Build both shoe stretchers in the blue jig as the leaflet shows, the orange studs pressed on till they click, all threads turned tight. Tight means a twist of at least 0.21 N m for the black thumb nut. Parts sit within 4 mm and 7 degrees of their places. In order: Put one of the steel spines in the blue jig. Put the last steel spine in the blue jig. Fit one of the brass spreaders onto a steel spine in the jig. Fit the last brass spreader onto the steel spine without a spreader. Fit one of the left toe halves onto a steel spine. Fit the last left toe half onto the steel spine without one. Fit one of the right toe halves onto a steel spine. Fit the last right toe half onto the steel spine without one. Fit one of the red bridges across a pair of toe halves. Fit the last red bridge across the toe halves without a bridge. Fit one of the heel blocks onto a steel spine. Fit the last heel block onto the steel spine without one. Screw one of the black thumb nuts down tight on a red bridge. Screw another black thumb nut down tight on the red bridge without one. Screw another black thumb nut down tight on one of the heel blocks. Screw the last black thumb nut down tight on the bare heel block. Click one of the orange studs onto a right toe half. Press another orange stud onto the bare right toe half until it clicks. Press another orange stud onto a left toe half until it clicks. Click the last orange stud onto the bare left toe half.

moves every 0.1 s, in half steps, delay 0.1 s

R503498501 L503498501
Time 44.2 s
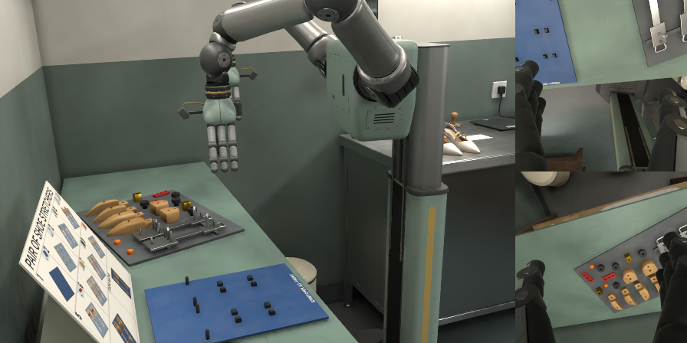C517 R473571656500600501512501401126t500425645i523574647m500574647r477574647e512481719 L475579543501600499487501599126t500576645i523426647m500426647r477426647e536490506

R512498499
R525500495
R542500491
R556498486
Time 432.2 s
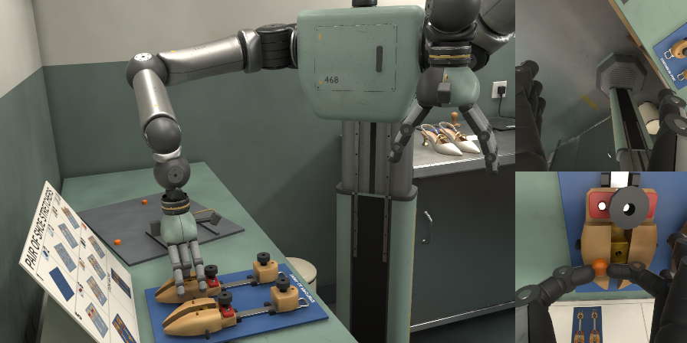C517 R453633501502600497538496408010t500485628i523578645m500513630r477577645e429529566 L572557446501600500411501545126t500576645i523426647m500426647r477426647e638468476

Rt500499500m500499500
Rm500500501
R502504506t500499500m500501501
R502500506t500498501m500502501
R502488506t500496501m500504501
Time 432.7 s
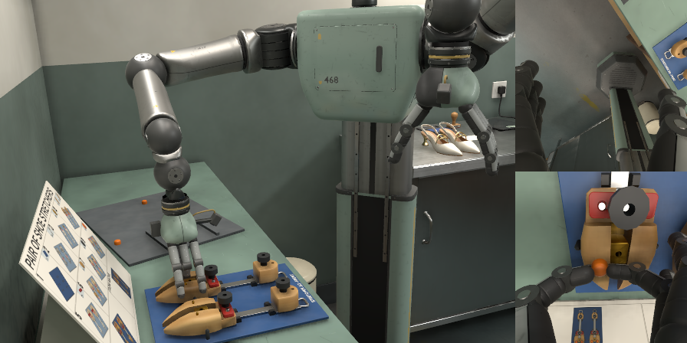C517 R453633501501600497538497408012t500484628i523578645m500513630r477577645e429529566 L572557446501600500411501545126t500576645i523426647m500426647r477426647e638468476

R501474504i500502499r500502499
R497464509t500493499i500506497m500506500r500506497
R487460521t500492500i500514493r500515492
R475468534t500496500i500514492r500517490
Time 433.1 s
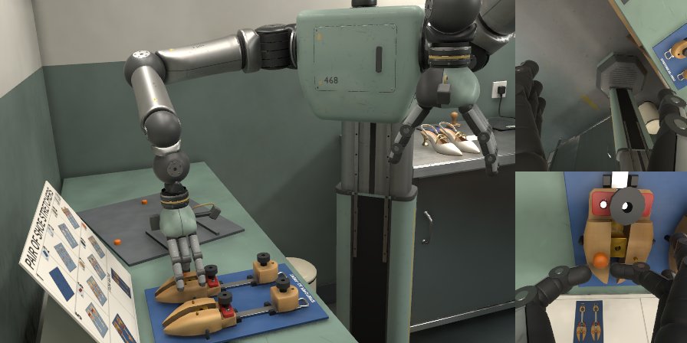C517 R452627503501600497538497408022t500478628i523584642m500519631r477583643e428526569 L572557446501600500411501545126t500576645i523426647m500426647r477426647e639468476

R461480549t500499501i500513491r500516490
R448492562i500512491r500512491
R439500573i500510492r500508494e483490575
R433504580t500501500r500505496e487488579
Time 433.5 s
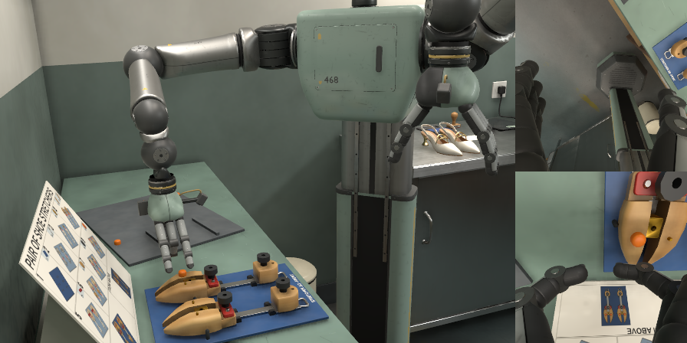C517 R441625516501600497538497408025t500477629i523600631m500520631r477600632e424523583 L572557446501600500411501545126t500576645i523426647m500426647r477426647e638468476

R436506580i500502498
R436508580i500503497r500501499
R436508580
R435508578
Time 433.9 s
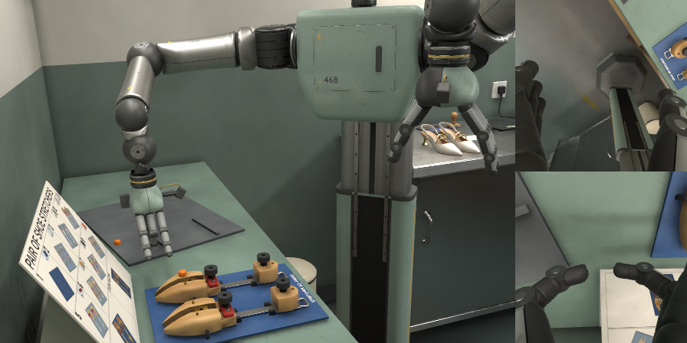C517 R426627533502600497538497408025t500478629i523600632m500520631r477602630e423523601 L572557446501600500411501545126t500576645i523426647m500426647r477426647e638468476

R435508578
R436508580r500502498
R436506580
R436508580
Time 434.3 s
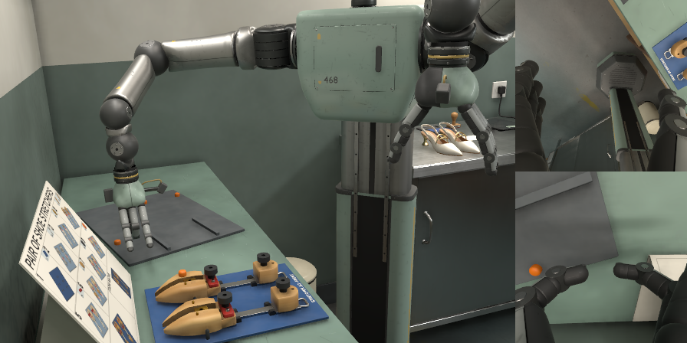C517 R412629550502600497538497408025t500478629i523600632m500520631r477601631e425522616 L572557446501600500411501545126t500576645i523426647m500426647r477426647e638468476

R438512576
R445516569r500503497
R455520555
R470522538
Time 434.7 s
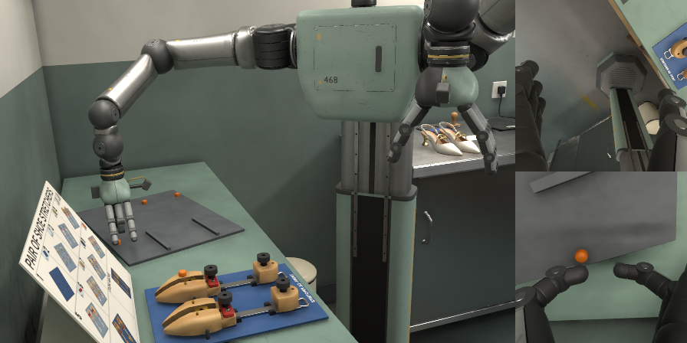C517 R399633565502600497538497408025t500478629i523600632m500520631r477601631e427522623 L572557446501600500411501545126t500576645i523426647m500426647r477426647e638468476

R485520520
R497512509
hold
hold
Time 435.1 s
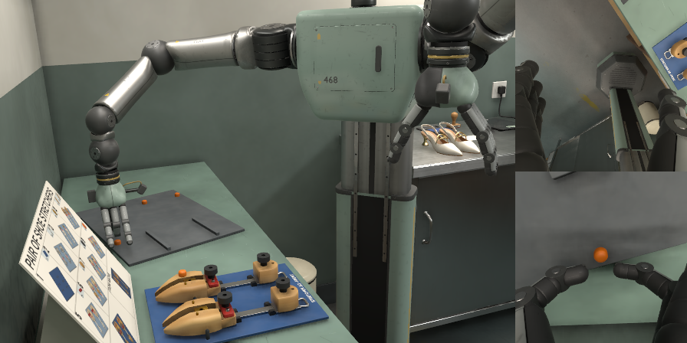C517 R397636567502600497538497408025t500478629i523600632m500520631r477601631e427523623 L572557446501600500411501545126t500576645i523426647m500426647r477426647e638468476

hold
hold
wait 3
R504504499
R504514499
